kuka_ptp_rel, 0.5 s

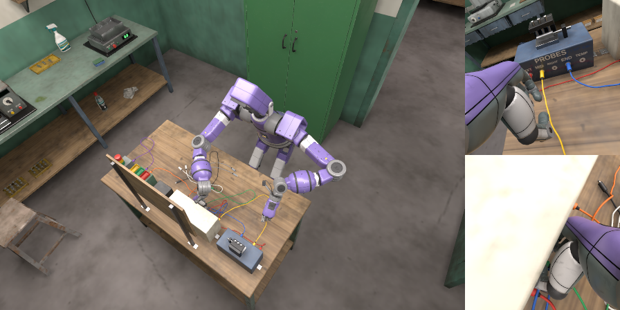R joints 94 15 -74 66 52 -94 139, 615 -62 852, 14 42 -90, 5 -91 -42, 3, tips 17 34 106, 18 58 108, 7 45 63, -11 43 56. L joints 84 79 -68 128 47 -63 76, 471 281 935, 5 -17 -98, -96 -28 0, 11, tips 17 -28 106, 18 -66 108, 7 -43 74, -10 -40 66. Torso joints 425. Base. Camera 1032 620 2427, -43 -40 -81, -59 80 -8

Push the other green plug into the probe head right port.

R: PTP_REL {A1 -0.20, A2 7.55, A3 1.86, A4 16.44, A5 2.28, A6 -7.24, A7 5.81}
R: GRIP(12.9)
R: SET_thumb({thumb_x -0.1, thumb_y -4.7, thumb_z 0.1})
R: SET_index({index_x -1.2, index_y 8.3, index_z -0.3})
R: SET_middle({middle_x 0.0, middle_y -0.7, middle_z 9.6})
R: SET_ring({ring_x 0.7, ring_y -2.8, ring_z 8.8})
L: PTP_REL {A1 1.41, A2 -19.83, A3 -4.86, A4 3.02, A5 -10.69, A6 -17.13, A7 11.44}
L: GRIP(11.4)
SET_torso({t1 1.0})
